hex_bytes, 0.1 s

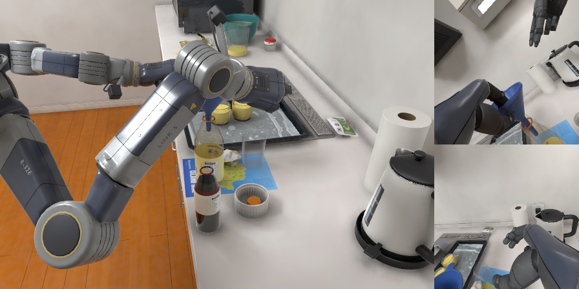R 78 328 692, -7 64 76, 100 0 9, 60, tips 15 9 125, 24 84 125, 7 84 125, -10 40 66, -22 39 60. L -64 405 828, 62 77 16, -76 63 -12, 0, tips 16 -39 124, 23 -52 125, 8 -51 125, -10 -43 56, -22 -42 51. Camera 678, 0 55 83, 100 1 0

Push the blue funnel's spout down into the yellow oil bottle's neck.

8008008008008008005F48008008008008008008008008008008008008008008007FC816812800800800FF9800800800800800800800800800800800800800800800
